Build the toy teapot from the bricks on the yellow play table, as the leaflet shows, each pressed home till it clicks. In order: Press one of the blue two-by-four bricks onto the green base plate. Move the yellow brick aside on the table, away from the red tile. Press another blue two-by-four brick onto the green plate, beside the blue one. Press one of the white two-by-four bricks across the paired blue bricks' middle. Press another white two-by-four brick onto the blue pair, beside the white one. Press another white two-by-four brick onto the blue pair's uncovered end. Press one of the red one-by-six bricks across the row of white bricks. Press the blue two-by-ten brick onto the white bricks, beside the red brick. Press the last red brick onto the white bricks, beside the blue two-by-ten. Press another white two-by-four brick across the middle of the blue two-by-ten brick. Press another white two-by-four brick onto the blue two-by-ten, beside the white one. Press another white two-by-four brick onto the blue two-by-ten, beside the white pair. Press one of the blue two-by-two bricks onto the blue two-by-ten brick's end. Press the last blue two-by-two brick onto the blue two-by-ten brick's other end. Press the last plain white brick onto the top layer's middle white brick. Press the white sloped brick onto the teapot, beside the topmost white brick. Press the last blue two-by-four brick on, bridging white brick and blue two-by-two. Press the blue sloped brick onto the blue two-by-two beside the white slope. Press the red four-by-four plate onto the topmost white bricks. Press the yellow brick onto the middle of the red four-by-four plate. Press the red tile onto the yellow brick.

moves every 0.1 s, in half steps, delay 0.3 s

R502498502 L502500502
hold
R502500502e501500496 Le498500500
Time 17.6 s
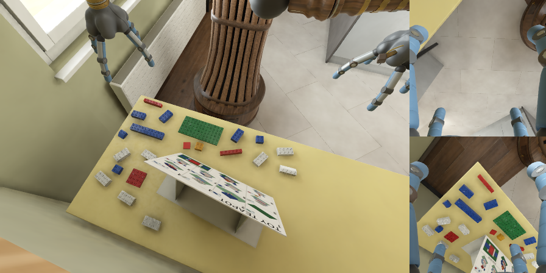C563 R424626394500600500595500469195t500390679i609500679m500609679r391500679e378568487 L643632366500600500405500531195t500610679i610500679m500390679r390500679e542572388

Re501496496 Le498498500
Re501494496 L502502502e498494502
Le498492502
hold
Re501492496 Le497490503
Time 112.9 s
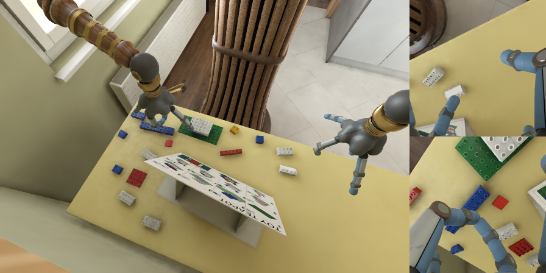C563 R458674355500600499465499406000t500491671i625500672m500505668r372500671e376567414 L619668316500600500600500500106t500562679i646500658m500437679r354500657e694532347

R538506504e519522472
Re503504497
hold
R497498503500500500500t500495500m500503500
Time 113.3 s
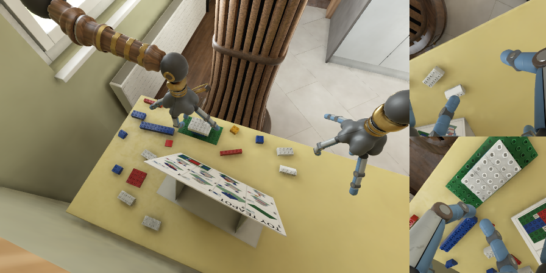C563 R477675356500600500465500406015t500483679i646500657m500518678r355500658e385578398 L619669315500600500600500500106t500562679i646500658m500437679r354500657e694532347

R493496506t500490500m500509500
R484494509500502500500t500485500m500514500
R469490515500506500500t500483500m500518500
R456484522500508500500t500482500m500519501
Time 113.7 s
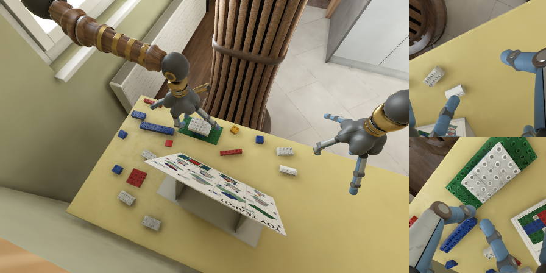C563 R477675356500600500465500406019t500481679i646500658m500519678r354500658e385578398 L619668316500600500600500500106t500562679i646500658m500437679r354500657e694532347

R445480528499510498500t500482500m500520501
R441480527499510498500t500482500m500520500e468464565
R446482523500508500500t500483500m500518500e475464553
R458486520500506500500e485472542
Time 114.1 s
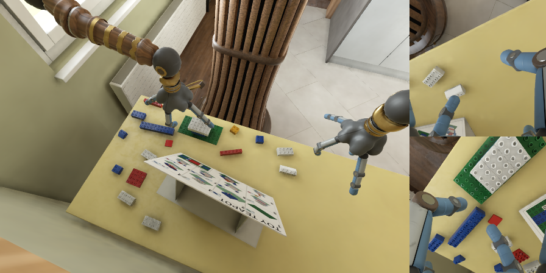C563 R469672360500600500460500408059t500460679i646500658m500539679r354500658e382575405 L619668316500600500600500500106t500562679i646500658m500437679r354500657e694532347

R471490514500504500500m500507500
R482492509
R491496505501502502500
hold
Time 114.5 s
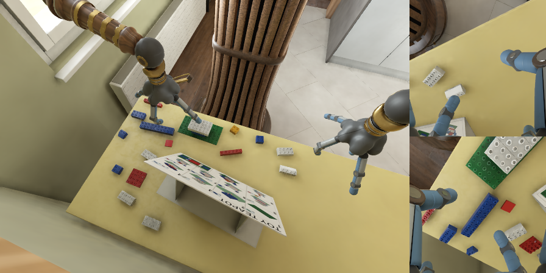C563 R459669365501600500455500411097t500441679i646500658m500558679r354500658e376568418 L619668316500600500600500500106t500562679i646500658m500437679r354500657e694532347

R501500502
hold
R499500504500498500500t500496500m500504500
R494504510499494498500t500490500m500510500
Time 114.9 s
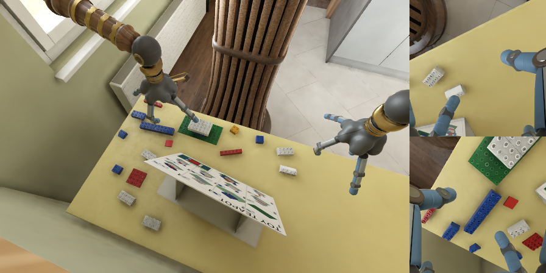C563 R457668365500600500454500411100t500440679i646500658m500560679r354500658e375566420 L619668316500600500600500500106t500562679i646500658m500437679r354500657e694532347

R488508516499490498500t500485500m500515500
R485512521500480500500t500485500m500516500
R485512521498472501500
R485512521498468501500
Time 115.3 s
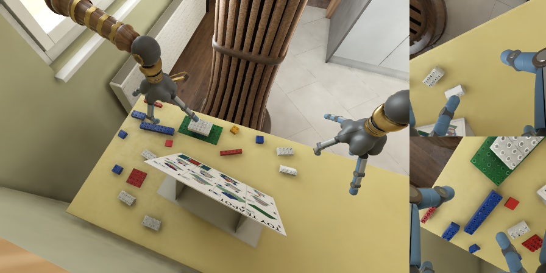C563 R456669366500600500457500410111t500434679i646500658m500565679r354500658e374566421 L619668316500600500600500500106t500562679i646500658m500437679r354500657e694532347

R485512521500466500500
R483512521500466500500e496466495
R483510521500466500500
R486510523500466500500
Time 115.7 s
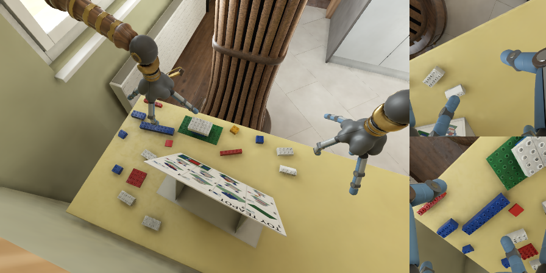C563 R453672371500600500478500402136t500422679i646500658m500578679r354500658e373562424 L619668316500600500600500500106t500562679i646500658m500437679r354500657e694532347

R486512523500466500500
R483512521500466500500
R483512521500466500500
R484512523500466500500
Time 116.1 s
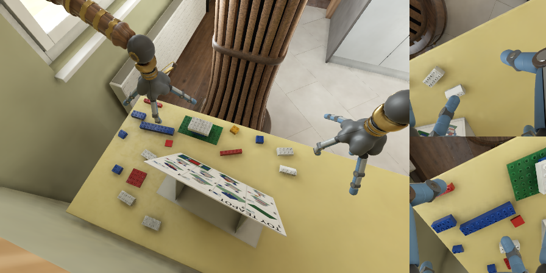C563 R450675375500600499505499400137t500422679i646500658m500578679r354500658e372555424 L619668316500600500600500500106t500562679i646500658m500437679r354500657e694532347

R485512521500466500500e499494511
R485512521500466500500e497506526
R484512523500466500500e498514536
R484512523500466500500e499516535
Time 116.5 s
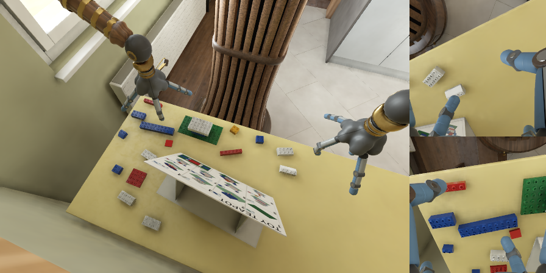C563 R446678380500600500532500405137t500422679i646500658m500578679r354500658e372550424 L619668316500600500600500500106t500562679i646500658m500437679r354500657e694532347

R484514523500466500500e498512536
R485514521500466500500e497510534
R485512521500466500500e499510534
R483512521501466502500e500512531
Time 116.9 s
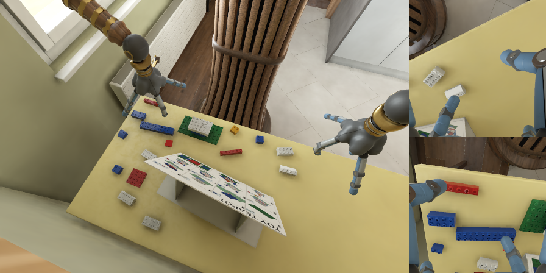C563 R443681384501600500556499417137t500422679i646500658m500578679r354500658e371552432 L619668316500600500600500500106t500562679i646500658m500437679r354500657e694532347

R483512521501466502500e499510534
R485512521500468500500e501512535
R485512521498468501500e501508535
R485512521498468501500e503508532
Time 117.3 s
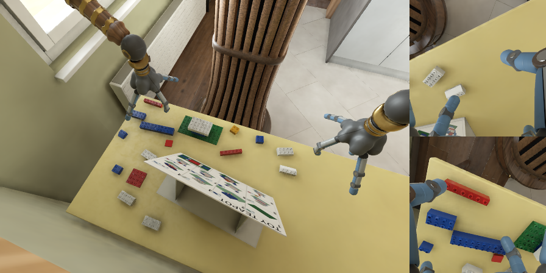C563 R439684389500600500577500436137t500422679i646500658m500578679r354500658e371554439 L619668316500600500600500500106t500562679i646500658m500437679r354500657e694532347

R487510520500474500500e503510534
R488510518500482500500e503512534
R490508515500490500500e505510524
R494504510500496500500e501504512
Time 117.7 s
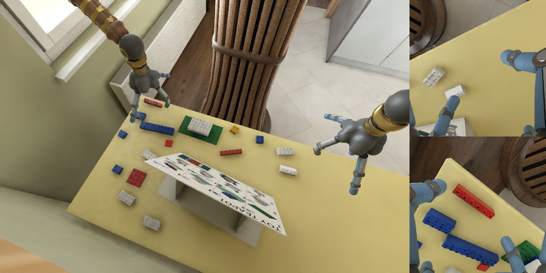C563 R436687393500600500590499457137t500422679i646500658m500578679r354500658e371555447 L619668316500600500600500500106t500562679i646500658m500437679r354500657e694532347

hold
hold
hold
R500520500t500504500m500496500e508534514
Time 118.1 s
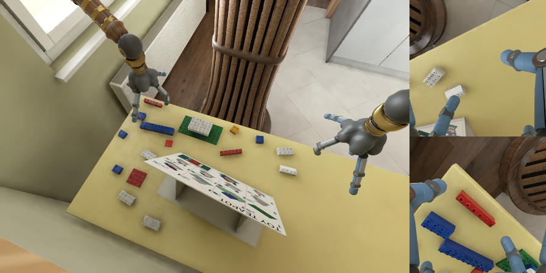C563 R434688395501600500593499463137t500422679i646500658m500578679r354500658e372557453 L619668316500600500600500500106t500562679i646500658m500437679r354500657e694532347

R500536500501500502500t500510500m500490500e512558528
R501532502t500512500m500488500e511548518
R501518502t500511500m500488500
R502508501t500511500m500488500
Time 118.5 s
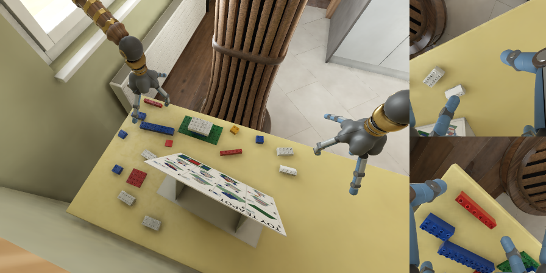C563 R434691395500600500593500463134t500424679i646500658m500577679r354500658e372560455 L619668316500600500600500500106t500562679i646500658m500437679r354500657e694532347

Rt500511500m500488500
Rt500512500m500488500
R499496502t500507500m500493500
R499486502t500507498i498500501m500489497r502500502
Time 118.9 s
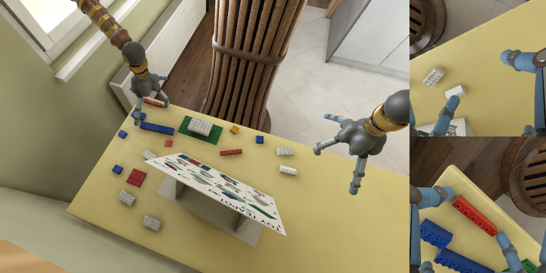C563 R434695395500600500593500463105t500438679i646500658m500563679r354500658e374567457 L619668316500600500600500500106t500562679i646500658m500437679r354500657e694532347

R502476499t500518494i495500504m500472491r507500506
R515468494t500529489i493500506m500457482
R529466486t500531488i492500506m500456481r508500506
R555470474t500532488i492500506m500455481r508500506
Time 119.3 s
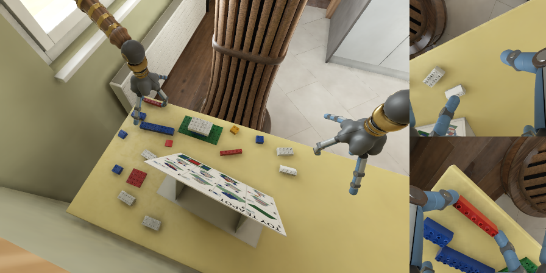C563 R434693395500600500593500463091t500445679i644500659m500556679r355500658e374566457 L619668316500600500600500500106t500562679i646500658m500437679r354500657e694532347

R577474462i492500506r508500506
R586478457i492500505r508500505
R587482455i492500505r508500505
R589484454i492500505r508500505
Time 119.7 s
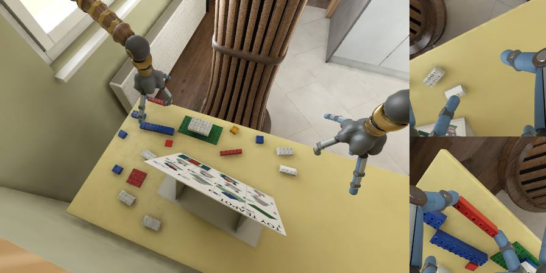C563 R443686390500600500593500463088t500447678i636500666m500555678r365500666e373566453 L619668316500600500600500500106t500562679i646500658m500437679r354500657e694532347

R588484457i492500505r508500505
R588484457i491500505r508500504
R588484457
R588486457
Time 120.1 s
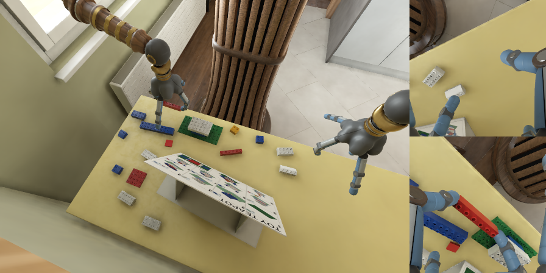C563 R462682380500600500593500463088t500447678i627500672m500555678r374500672e377579434 L619668316500600500600500500106t500562679i646500658m500437679r354500657e694532347

R586488457i496500502r504500502
R578496460
R568504467
R546512479
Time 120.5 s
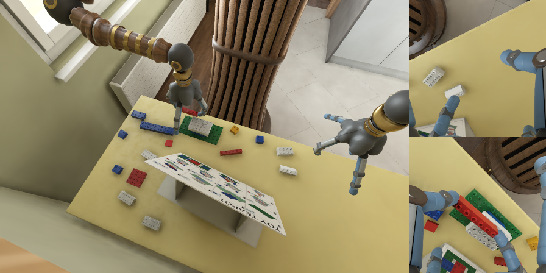C563 R482679370500600501593501463088t500447678i619500676m500555678r381500676e386593413 L619668316500600500600500500106t500562679i646500658m500437679r354500657e694532347

R520514490
R504510499
hold
hold
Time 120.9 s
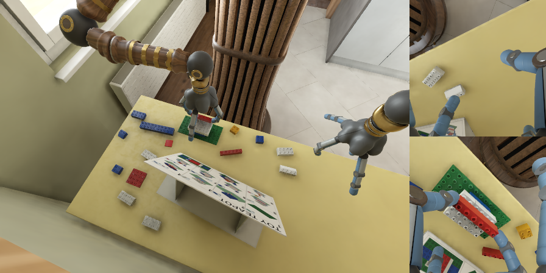C563 R495680363499600501593501463088t500447678i617500677m500555678r384500677e397602398 L619669316500600500600500500106t500562679i646500658m500437679r354500657e694532347

hold
hold
hold
hold
hold
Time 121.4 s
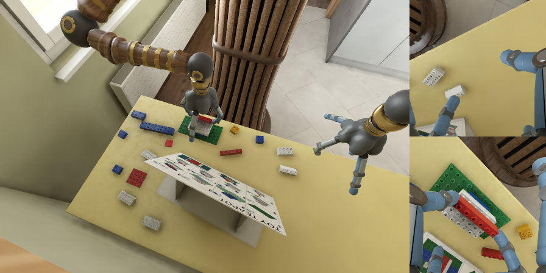C563 R495681363500600500593500463088t500447678i616500677m500555678r384500677e398602398 L619668316500600500600500500106t500562679i646500658m500437679r354500657e694532347

hold
R497504503
R497508505499500502500
R499508504
R501506502501500502500
R498502501
R496500501
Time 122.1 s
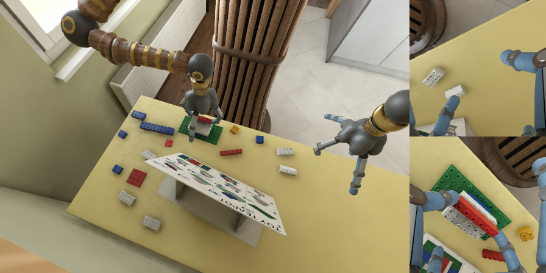C563 R495682363499600500593501463088t500447678i616500677m500555678r384500677e398603398 L619668316500600500600500500106t500562679i646500658m500437679r354500657e694532347

R500502500
R502500501
R503500503
R502500506
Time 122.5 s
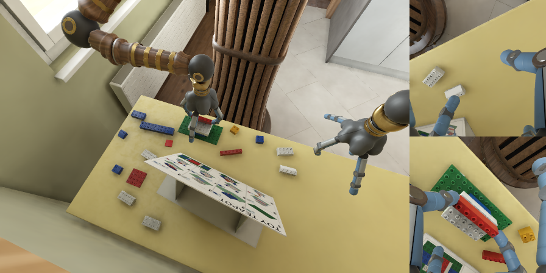C563 R495683363498600500593502463088t500447678i616500677m500555678r384500677e398603398 L619668316500600500600500500106t500562679i646500658m500437679r354500657e694532347

R498500507
R493500506
R494500502
R497500497
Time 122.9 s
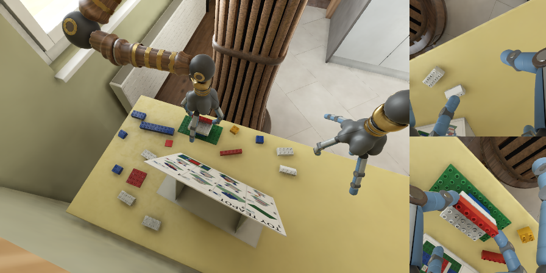C563 R495683364498600500593502463088t500447678i616500677m500555678r384500677e399603398 L619669316500600500600500500106t500562679i646500658m500437679r354500657e694532347

R499502498
R502504501
R501510502
R500516500
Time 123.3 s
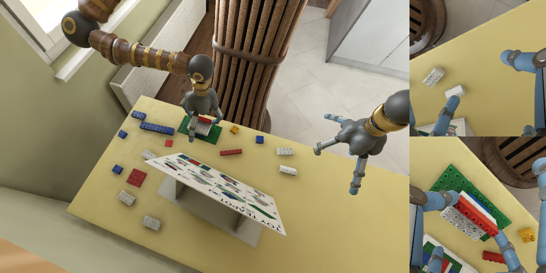C563 R494683363498600500593502463088t500447678i616500677m501555678r384500677e398603398 L619668316500600500600500500106t500562679i646500658m500437679r354500657e694532347

R498518501
R498516501
R498514501
R499512502
